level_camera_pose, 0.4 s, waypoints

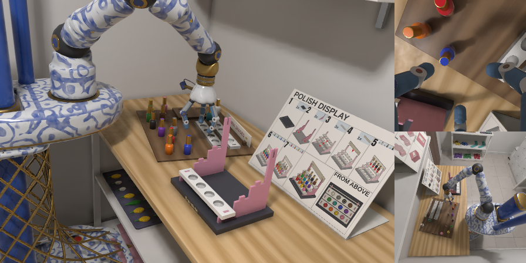R 55 507 1136, -3 100 1, 93 2 36, 74, tips 0 -45 147, 39 22 147, -38 22 146. Base. Camera 626, 4 42 90, 100 -10 0
R514627534497600501593502536074t500500500i500500500m500500500 B500500500

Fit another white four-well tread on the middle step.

R527638572499600501595500532074i499500500
